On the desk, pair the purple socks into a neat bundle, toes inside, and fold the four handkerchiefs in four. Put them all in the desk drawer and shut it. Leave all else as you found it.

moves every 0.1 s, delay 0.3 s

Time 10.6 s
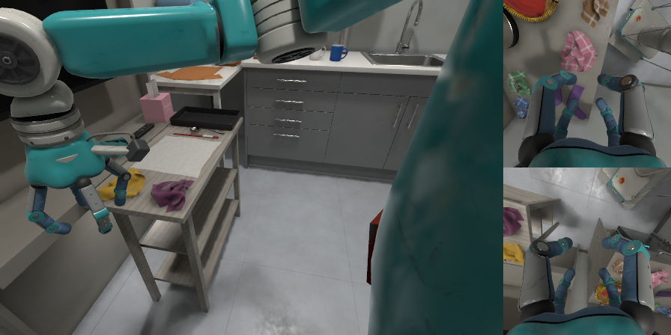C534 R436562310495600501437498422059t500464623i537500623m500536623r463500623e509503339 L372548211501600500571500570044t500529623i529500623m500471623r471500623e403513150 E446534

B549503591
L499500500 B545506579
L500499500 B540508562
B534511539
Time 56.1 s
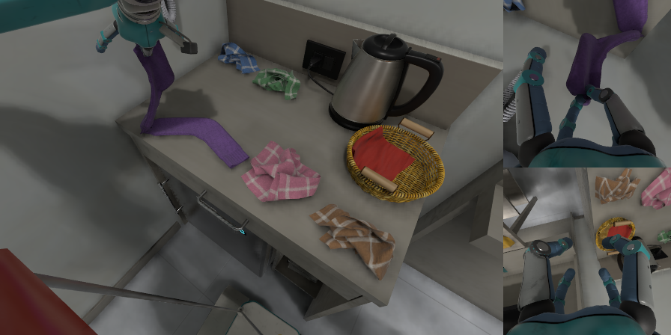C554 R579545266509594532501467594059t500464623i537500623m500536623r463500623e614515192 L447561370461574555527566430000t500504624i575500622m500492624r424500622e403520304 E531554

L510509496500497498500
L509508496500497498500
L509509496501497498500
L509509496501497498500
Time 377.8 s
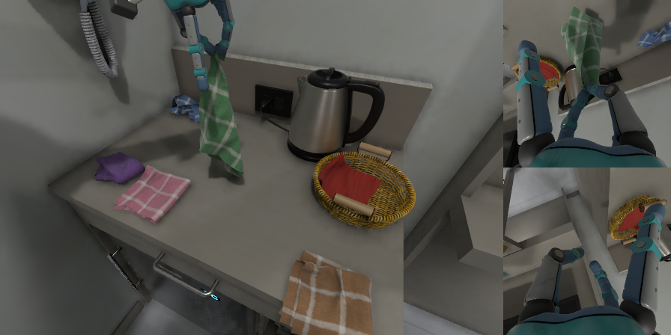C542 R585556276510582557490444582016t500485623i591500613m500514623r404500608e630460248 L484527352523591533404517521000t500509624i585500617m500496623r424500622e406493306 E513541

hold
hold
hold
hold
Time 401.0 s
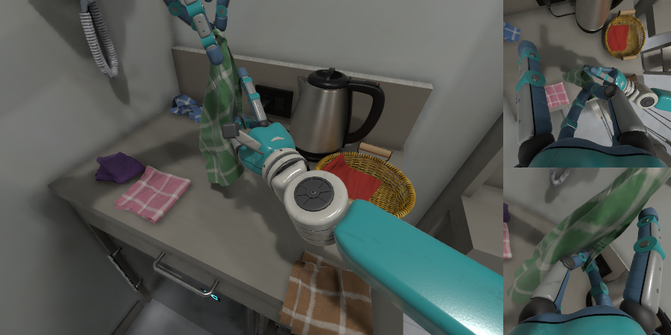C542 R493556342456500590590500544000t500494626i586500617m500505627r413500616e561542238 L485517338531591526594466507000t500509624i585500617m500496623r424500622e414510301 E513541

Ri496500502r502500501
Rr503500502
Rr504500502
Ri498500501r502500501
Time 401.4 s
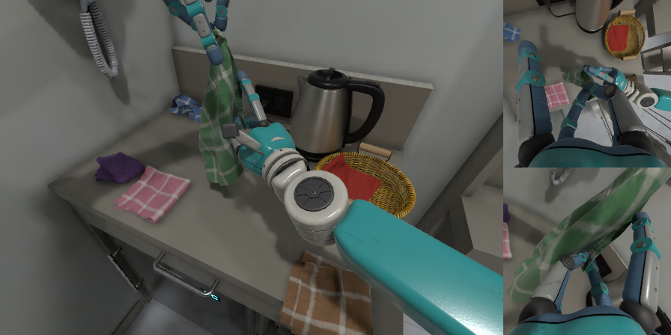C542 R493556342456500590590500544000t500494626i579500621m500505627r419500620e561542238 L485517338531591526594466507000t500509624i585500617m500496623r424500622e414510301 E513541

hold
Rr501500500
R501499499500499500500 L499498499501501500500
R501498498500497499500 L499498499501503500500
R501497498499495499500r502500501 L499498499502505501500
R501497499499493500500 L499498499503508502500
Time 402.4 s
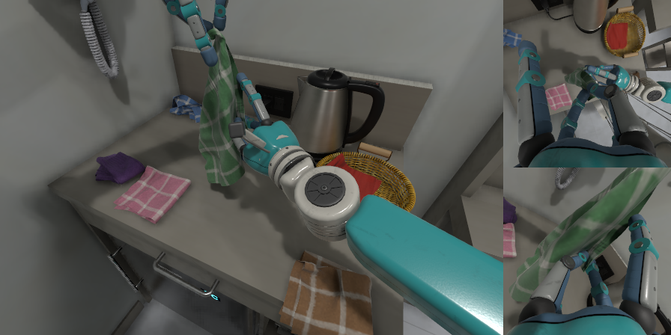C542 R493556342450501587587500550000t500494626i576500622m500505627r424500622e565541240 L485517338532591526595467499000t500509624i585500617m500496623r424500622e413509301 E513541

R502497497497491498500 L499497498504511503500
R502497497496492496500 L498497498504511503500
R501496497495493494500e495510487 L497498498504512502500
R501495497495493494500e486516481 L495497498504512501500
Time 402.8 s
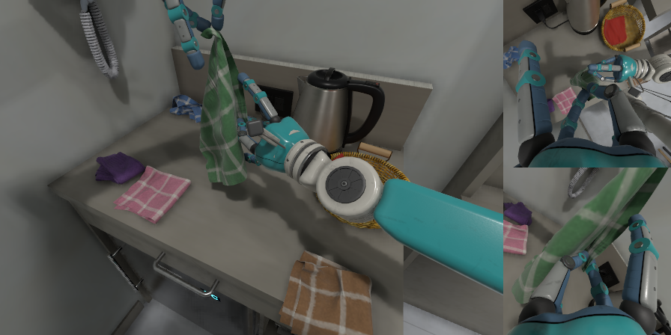C542 R494556341437504578578500563000t500494626i576500622m500505627r425500622e576535248 L484516338533591527594472481000t500509624i585500617m500496623r424500622e410508301 E513541

R503498497494494494500e491508490 L493497497503512501500
R503496498495494494500 L493498497503512500500
R503497498494494494500 L492498497503512500500
R503496497494494494500 L491498496504512500500
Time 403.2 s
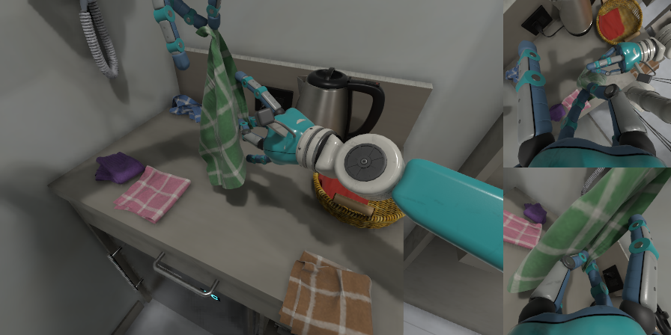C542 R495555340430514570570499571000t500494626i576500622m500505627r425500622e576537245 L483516337535590526590476463000t500509624i585500617m500496623r424500622e407507301 E513541

R503495494495495493500 L492498496504512500500
R503493492496496492500 L492499497503511501500
R504491491496498491500 L493499497503512501500
R506490490496499491500 L493500497503512500500
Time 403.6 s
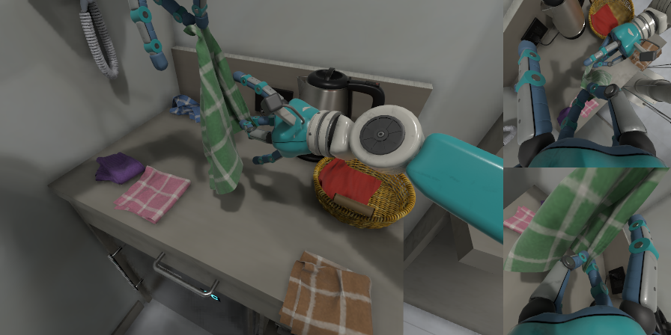C542 R496555339425527561563500578000t500494626i576500622m500505627r425500622e577536246 L479515336539589524581479445000t500509624i585500617m500496623r424500622e402507299 E513541

R506490489496499491500 L494500496503512500500
R505489489496499491500m500466477 L494500496504512500500
R505489489495499490500 L494501497504512500500
R504490489495499490500 L494502497503512500500
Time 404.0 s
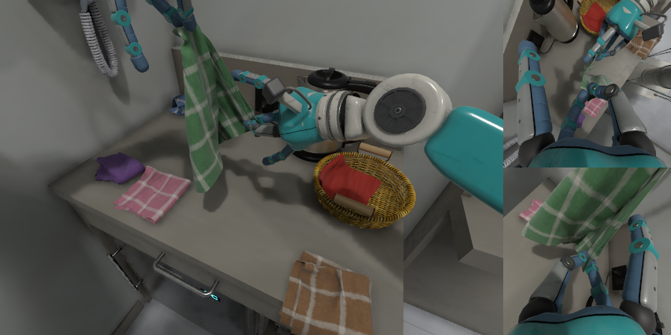C542 R498552335427540556560497580000t500494626i576500622m500505627r425500622e580536246 L476516335542588521570483431000t500509624i585500617m500496623r424500622e398506297 E513541

R504490490496499491500t500522485 L494502497503512501500
R503489490496498491500 L494502497503511501500
R503490490496498491500 L495503497503512500500
R503491490496499491500 L495503497504512500500
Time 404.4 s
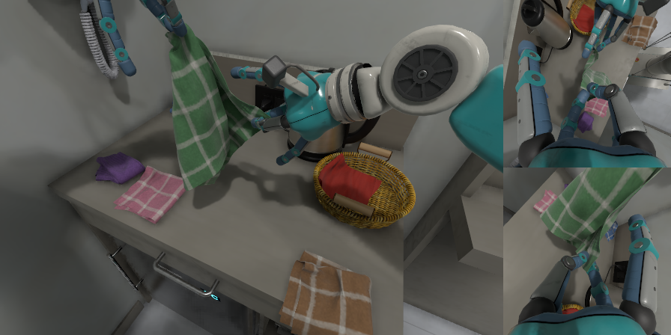C542 R501548330434554552558493581000t500495625i576500622m500505627r425500622e582534248 L474517334546587517556487418000t500509624i585500617m500496623r424500622e394507295 E513541

R503490491496499491500 L494504497504512500500
R502491490495498491500 L495504496503512500500
R502491490495498491500 L496505496503512501500
R502490491496499490500 L496505497504512501500
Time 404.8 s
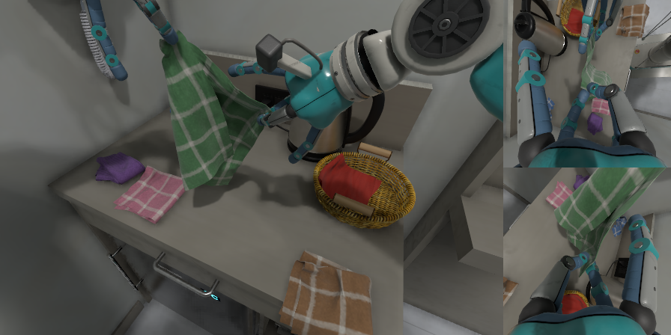C542 R502545326441566547555490583000t500496624i576500622m500504627r425500622e583530252 L472518332548587513540492409000t500509624i585500617m500496623r424500622e391507293 E513541

R501491491496499490500 L496505497503511500500
R500492491496498491500 L496506496503511500500
R500491491496498491500 L496507496504512500500
R500491491495499491500e498485515 L496507496504512501500
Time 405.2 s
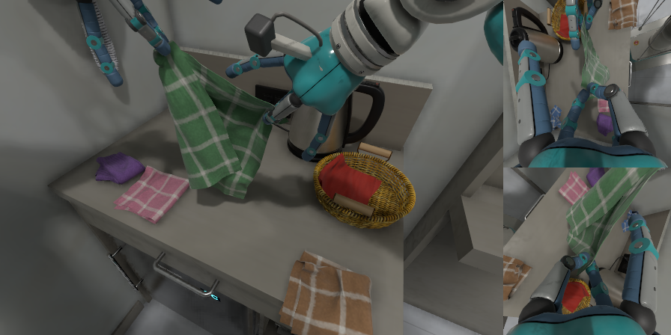C542 R504541322451577541551488585000t500496624i576500622m500504627r425500622e583526257 L470521331549587509522497402000t500509624i585500617m500496623r424500622e388507292 E513541

R500492490495499491500e499483515 L497507496503512501500
R501493491496499491500e496485513 L498507496503512500500
R500493491496498491500 L498507496503512500500
R498493492496498491500 L497507495503512500500
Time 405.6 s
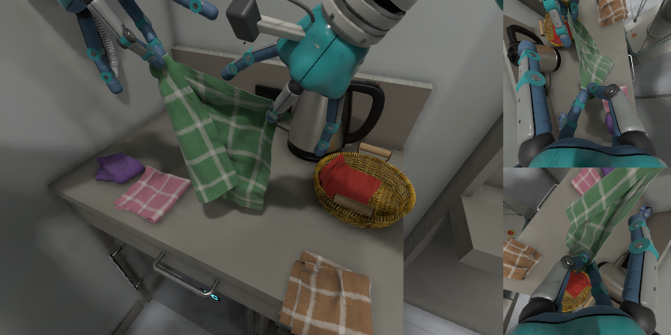C542 R504539318461586534548487587000t500496624i576500622m500504627r425500622e581520263 L468524330550586505504503400000t500509624i585500617m500496623r424500622e387508290 E513541

R498493492495499490500 L498508495504512500500
R498493492495499490500 L498508496504512501500
R498493492496499491500 L498507496503511501500
R498494492496499492500e492486510 L499507496503510500500
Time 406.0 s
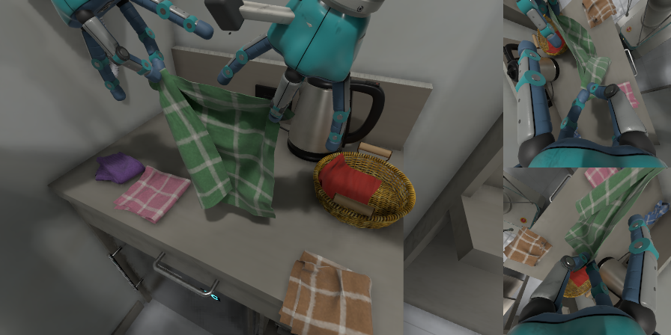C542 R505536314473592528544486589000t500496624i576500622m500504627r425500622e579514268 L467528328550587499485507401000t500509624i585500617m500496623r424500622e386509289 E513541

R498495494497499493500e495485509 L499506496503509500500
R498496496498499495500e496486508 L499504497502507500500
R499496496498499497500e498491505 L500502498501504500500
R500498498e499496502 L500501498
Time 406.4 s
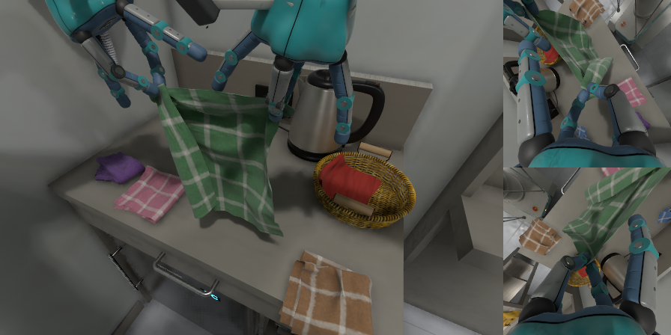C542 R504534311485596522541486590000t500496624i576500622m500504627r425500622e574508273 L466532327549587495470512405000t500509624i585500617m500496623r424500622e385510288 E513541

R500498499500500500500
hold
hold
hold
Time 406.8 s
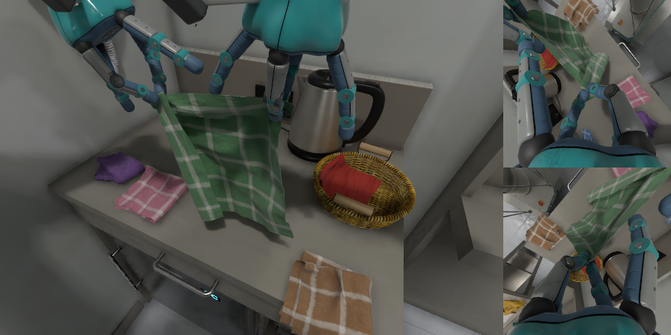C542 R504533310491598518538486591000t500496624i576500622m500504627r425500622e573504275 L466534326549587493462514409000t500509624i585500617m500496623r424500622e385510287 E513541

hold
R499499499
hold
hold
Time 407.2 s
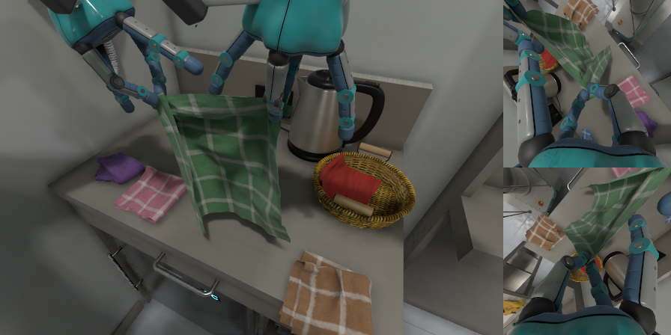C542 R504533310491598519538486591000t500496624i576500622m500504627r425500622e573504275 L466534326549587493462514408000t500509624i585500617m500496623r424500622e385510287 E513541

hold
L500498499500501500500
hold
hold
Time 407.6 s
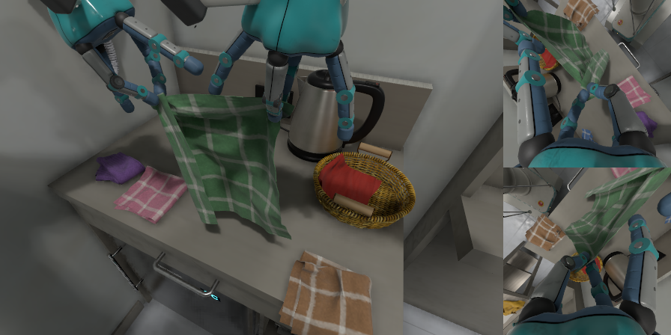C542 R504533310491598519538486591000t500496624i576500622m500504627r425500622e573504275 L466534326549587493462514408000t500509624i585500617m500496623r424500622e385510287 E513541

hold
hold
hold
hold
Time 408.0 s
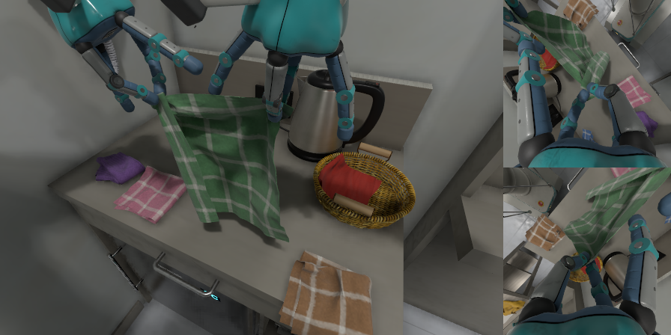C542 R504533310491598519538486591000t500496624i576500622m500504627r425500622e573504275 L466534326549587493461514409000t500509624i585500617m500496623r424500622e385510287 E513541

hold
hold
hold
hold
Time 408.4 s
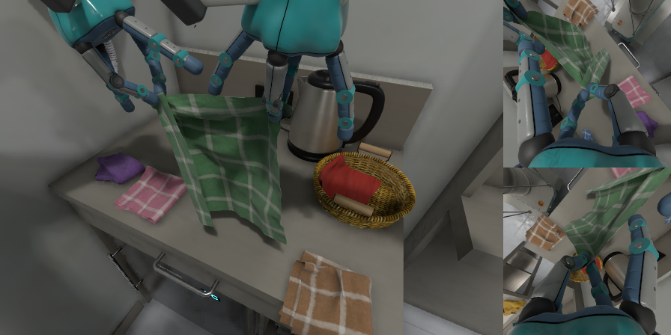C542 R504533310491598519538486591000t500496624i576500622m500504627r425500622e573504275 L466534326549587493461514409000t500509624i585500617m500496623r424500622e385510287 E513541

hold
L500499500
hold
hold
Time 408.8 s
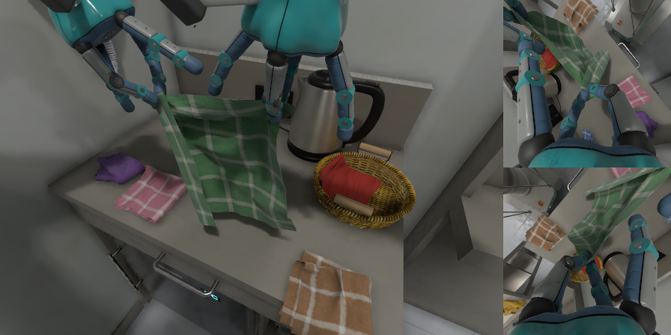C542 R504533310491598519538486591000t500496624i576500622m500504627r425500622e573504275 L466534326549587493461514409000t500509624i585500617m500496623r424500622e385510288 E513541

hold
hold
hold
hold
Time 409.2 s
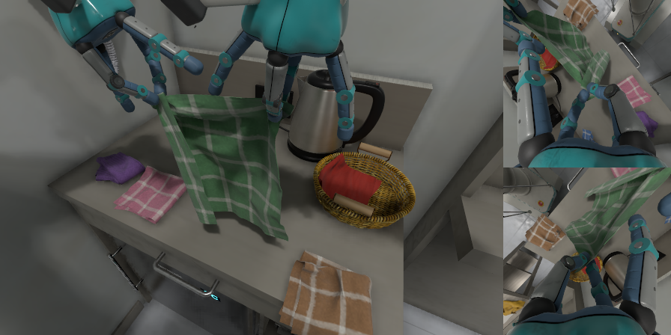C542 R504533310491598519538486591000t500496624i576500622m500504627r425500622e573504275 L466534326549587493461514409000t500509624i585500617m500496623r424500622e385510287 E513541

hold
hold
hold
hold
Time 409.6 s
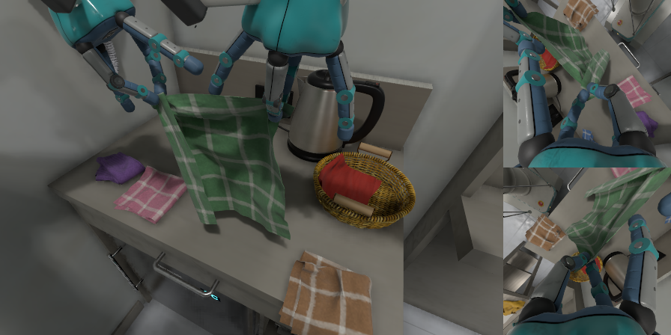C542 R504533310491598519538486591000t500496624i576500622m500504627r425500622e573504275 L466534326549587493461514409000t500509624i585500617m500496623r424500622e385510287 E513541

hold
hold
hold
hold
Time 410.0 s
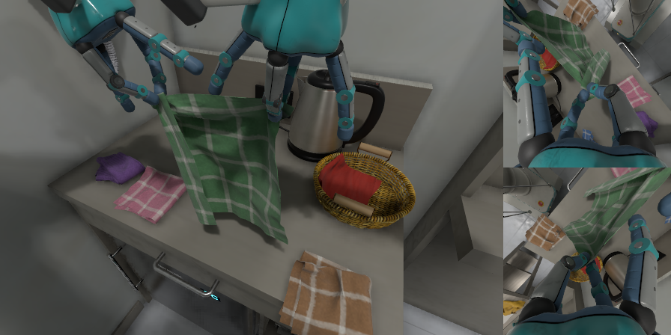C542 R504533310491598519538486591000t500496624i576500622m500504627r425500622e573504275 L466534326549587493461514409000t500509624i585500617m500496623r424500622e385510287 E513541

hold
hold
hold
hold
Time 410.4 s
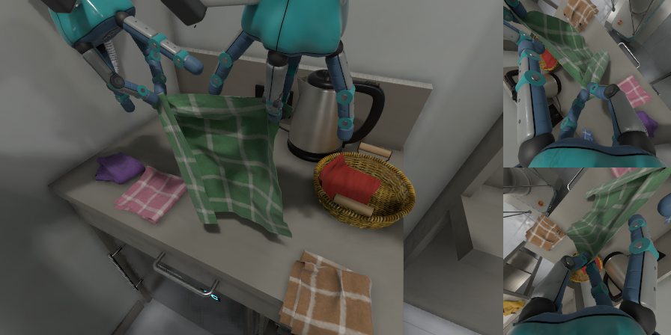C542 R504533310491598519538486591000t500496624i576500622m500504627r425500622e573504275 L466534326549587493461514409000t500509624i585500617m500496623r424500622e385510288 E513541

hold
hold
hold
hold
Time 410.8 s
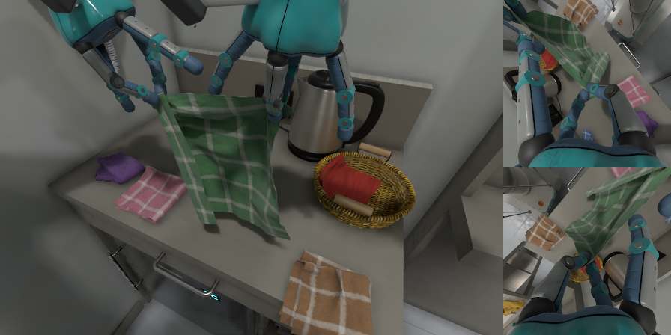C542 R504533310491598519538486591000t500496624i576500622m500504627r425500622e573504275 L466534326549587493461514409000t500509624i585500617m500496623r424500622e385510288 E513541

hold
hold
hold
hold
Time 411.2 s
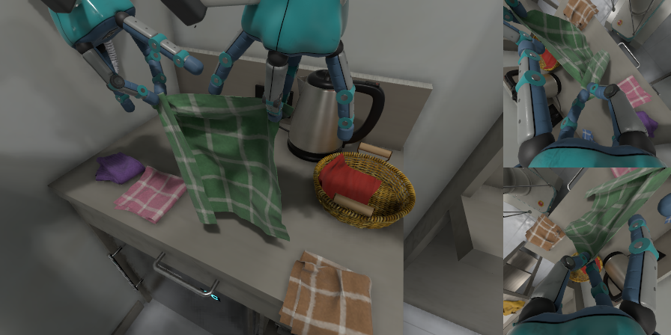C542 R504533310491598519538486591000t500496624i576500622m500504627r425500622e573504275 L466534326549587493461514409000t500509624i585500617m500496623r424500622e385510288 E513541

hold
hold
hold
hold
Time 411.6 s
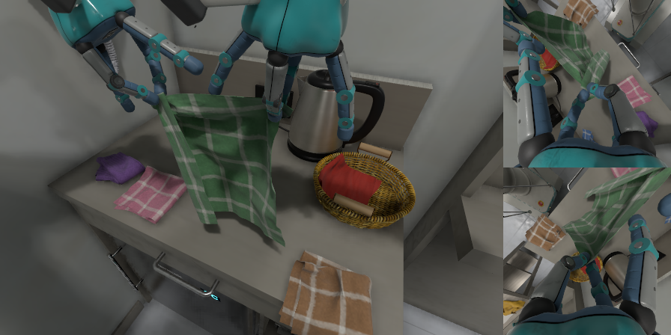C542 R504533310491598519538486591000t500496624i576500622m500504627r425500622e573504275 L466534326549587493461514409000t500509624i585500617m500496623r424500622e385510288 E513541

hold
hold
hold
hold
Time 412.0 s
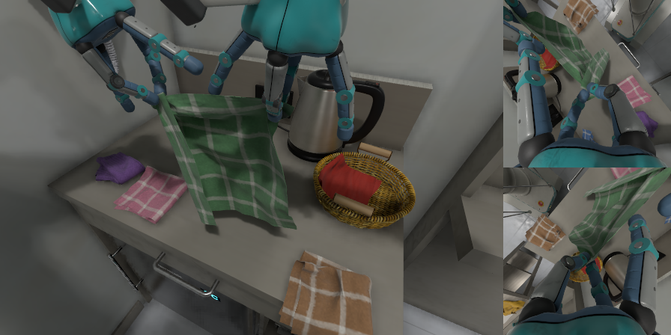C542 R504533310491598519538486591000t500496624i576500622m500504627r425500622e573504275 L466534326549587493461514409000t500509624i585500617m500496623r424500622e385510288 E513541

hold
hold
hold
hold
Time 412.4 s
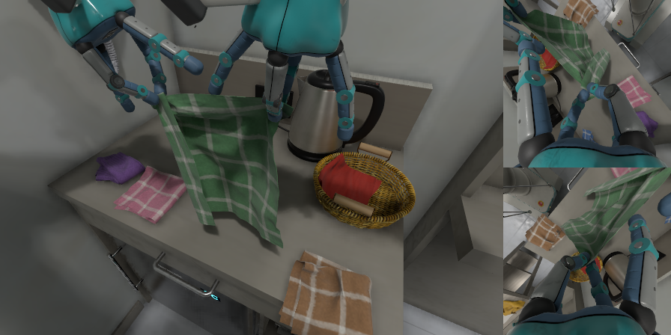C542 R504533310491598519538486591000t500496624i576500622m500504627r425500622e573504275 L466534326549587493461514409000t500509624i585500617m500496623r424500622e385510288 E513541

hold
hold
hold
hold
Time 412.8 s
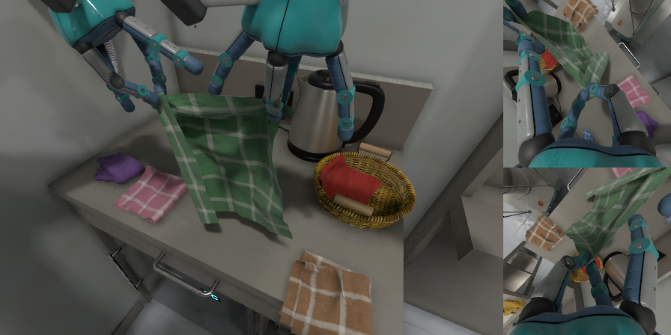C542 R504533310491598519538486591000t500496624i576500622m500504627r425500622e573504275 L466534326549587493461514409000t500509624i585500617m500496623r424500622e385510288 E513541

hold
hold
hold
R500495500501499499500 L500496500t500491495m500512493
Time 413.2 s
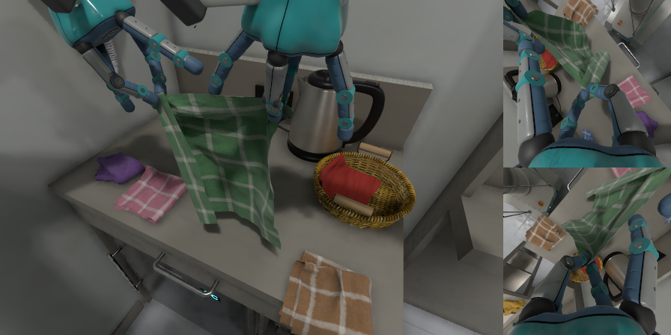C542 R504533310491598519538486591000t500496624i576500622m500504627r425500622e573504275 L466534326549587493461514409000t500509624i585500617m500496623r424500622e385510288 E513541

R500492502501497498500e502489505 L501494500t500496497i503500497m500504496r493500496
R500491502500496498500e503484507 L501493501t500505499i508500494m500492499r487500493
R500491502500496499500e503485506 L501492501t500510500i507500494m500486500r481500488
R500491502501497499500e503487505 L501492501t500511500i509500493m500485501r485500489
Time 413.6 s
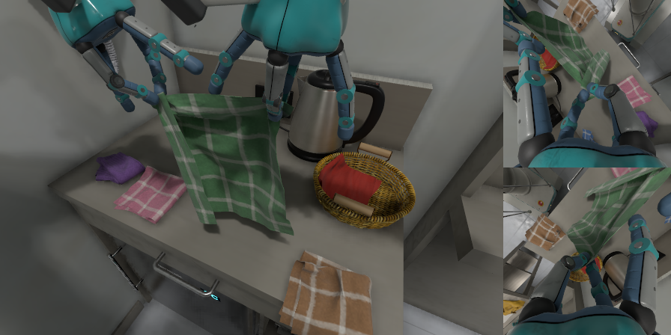C542 R504533310492598519538485591000t500496624i576500622m500504627r425500622e573504276 L466534326549587493461514409000t500509624i585500617m500496623r424500622e386510288 E513541

R500491502501497498500e502486505 L500493501t500506500m500490501
R500491502501496498500e501486505 L500493501t500502500r497500497
R500491502501496498500e502485505 L500493501r497500497
R501491502500497498500e502486504 L501493500
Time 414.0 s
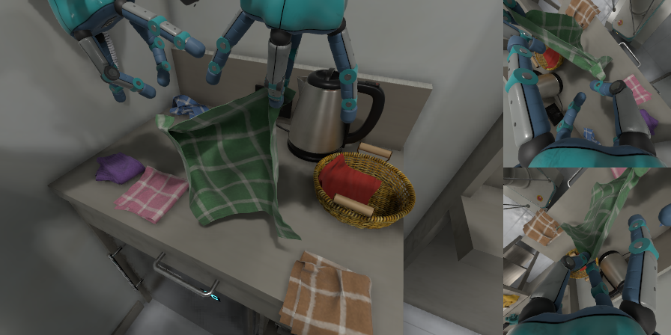C542 R504529311493598519532484593000t500496624i576500622m500504627r425500622e574497278 L467531327549587493461514409017t500517623i592500612m500486622r408500612e386509289 E513541

R500491502500497499500e501489503 L501493500
R500494500e501493502 L500495500
R500497499
hold
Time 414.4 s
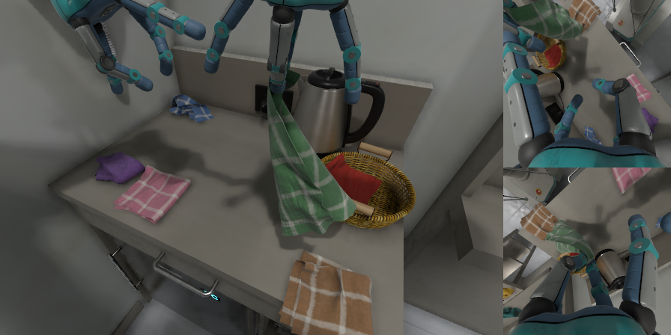C542 R504526313495598520527482595000t500496624i576500622m500504627r425500622e575490280 L467528327549587493462514409024t500519623i596500609m500481623r407500612e387507290 E513541

hold
hold
R500497500501498498500 L499500499501497499500
R501496502501496497500 L498500499501495498500
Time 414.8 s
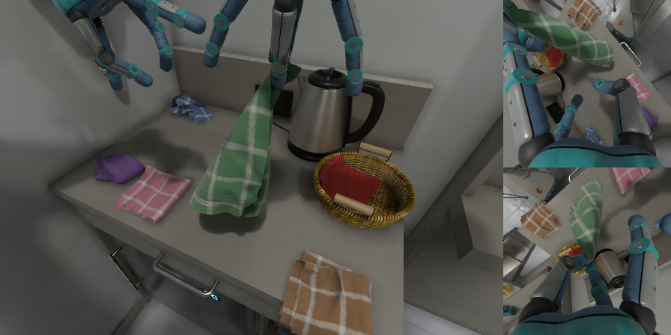C542 R504525313495598520525482595000t500496624i576500622m500504627r425500622e575489281 L467527327549587493461514409024t500519623i596500609m500481623r407500612e387507291 E513541

R501495503501495496500 L496501499502493496500
R502494504502494495500 L496503499503492495500
R502493505502493494500 L496504498503490494500
R502492505502493493500e496483504 L496505498503489494500
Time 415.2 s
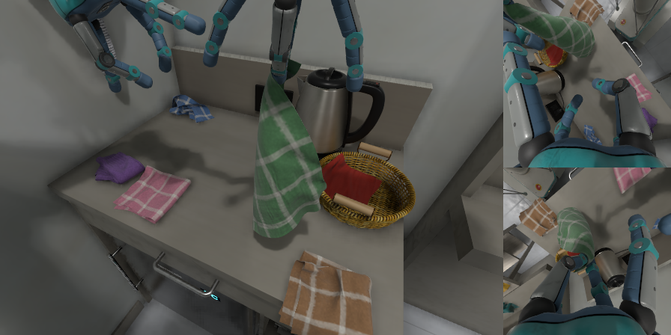C542 R504524313496598521522481596000t500496624i576500622m500504627r425500622e574488281 L467528327550586495465515408024t500519623i596500609m500481623r407500612e386508289 E513541

R502493505502492493500e499477504 L495506498503489493500
R502493505502492493500 L496506498503489493500
R502493504502492493500 L497506497503489493500
R502494504502492494500 L498507497502489493500
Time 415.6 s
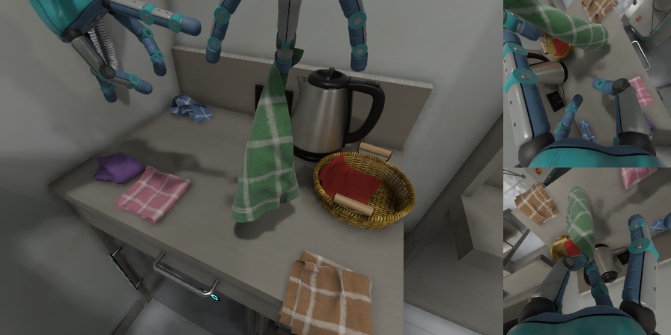C542 R506522316503597523510477597000t500496624i576500622m500504627r425500622e573482283 L465530328557582507481522404024t500519623i596500609m500481623r407500612e381512282 E513541

R502495505502492494500 L498509497500492491500
R502495505502492493500 L499509497498495489500
R502495504501492493500 L499510497497496488500
R502495504501493493500 L499511496497497488500
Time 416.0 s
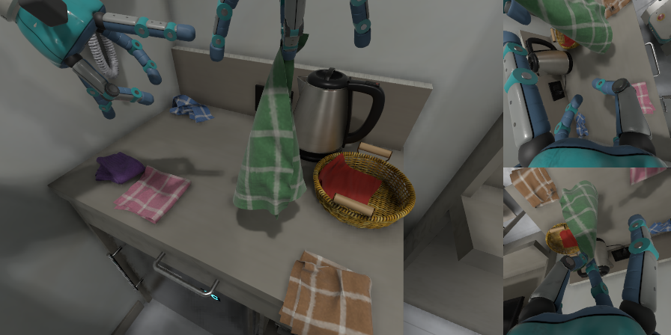C542 R507519319509596527495473596000t500496624i576500622m500504627r425500622e571476284 L464533327563575520500526404024t500519623i596500609m500481623r407500612e377517273 E513541

R502496504500493493500 L499512495497497488500
R502496505499493493500 L499513495496496487500
R502496505499493492500 L500514495496496487500
R502497504499492492500 L500515495497496488500
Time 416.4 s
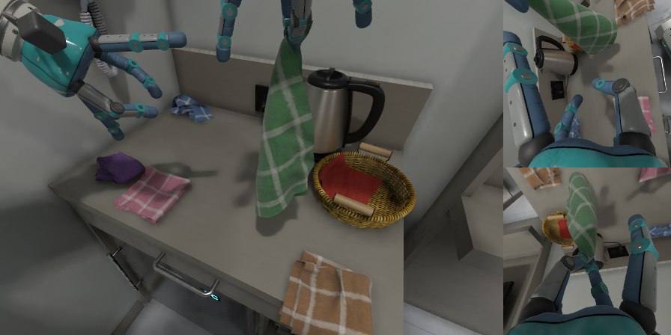C542 R508518321516594531481473594000t500496624i576500622m500504627r425500622e569473284 L464538326574564522510522403024t500519623i596500609m500481623r407500612e376524263 E513541

R502496504498492492500 L501515495497496488500
R502496504498493493500 L501514495497497488500
R502498504499493493500 L501515495497497488500
R501498504499493492500e492488500 L501515495497497488500
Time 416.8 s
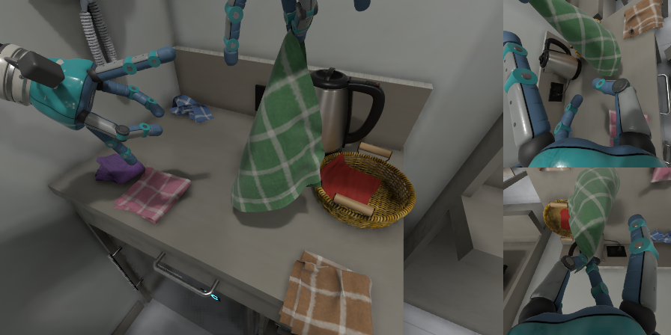C542 R509517324523592532467477592000t500496624i576500622m500504627r425500622e566470284 L464545324584549524520513403024t500519623i596500609m500481623r407500612e378530253 E513541

R501498503498493492500e490484500 L502515495499498487500
R501498502498493493500 L502515495501499487500
R501498502498493494500 L503516495501501487500
R501499502497492494500 L504516495502502488500
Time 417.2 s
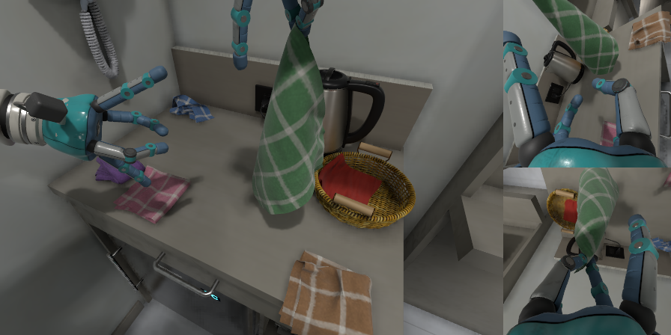C542 R510516326531590532455484588000t500496624i576500622m500504627r425500622e563466285 L464551322590534526526504403024t500519623i596500609m500481623r407500612e383536244 E513541

R501499502496493494500 L504515495503501489500
R500498501496494495500 L503513495502501489500
R500498500497495496500 L503511496502501491500
R500499500498496497500 L503508498502501494500
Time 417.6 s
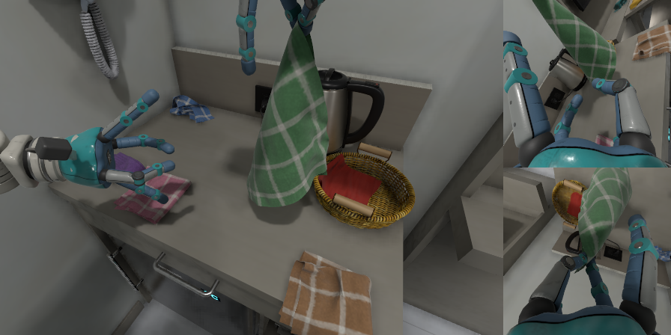C542 R511516327536587533444492582000t500496624i576500622m500504627r425500622e560463284 L466559321596515525526501403024t500519623i596500609m500481623r407500612e392543238 E513541

hold
L500500499
hold
hold
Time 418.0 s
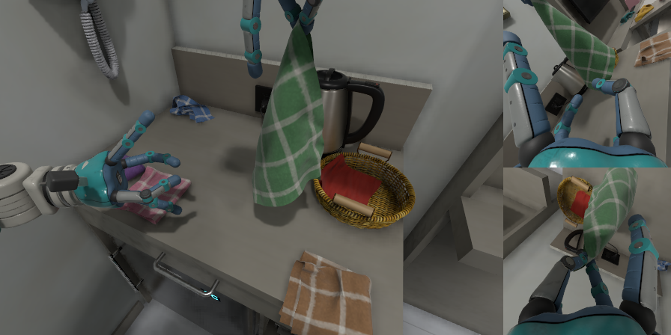C542 R511516328539586532437500578000t500496624i576500622m500504627r425500622e558463284 L467564319597501524524501403024t500519623i596500609m500481623r407500612e400546237 E513541

hold
hold
hold
hold
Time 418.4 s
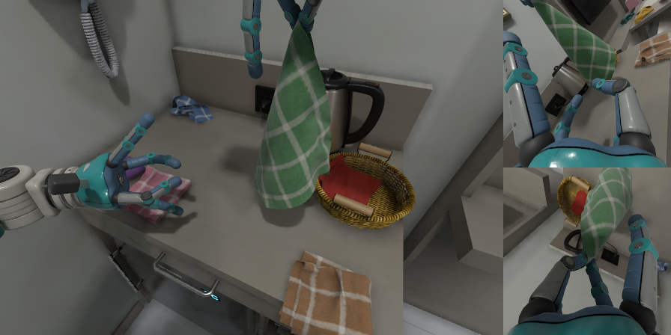C542 R511516328539586532437500578000t500496624i576500622m500504627r425500622e558463284 L467564319597500524524501403024t500519623i596500609m500481623r407500612e400546237 E513541

hold
hold
hold
hold
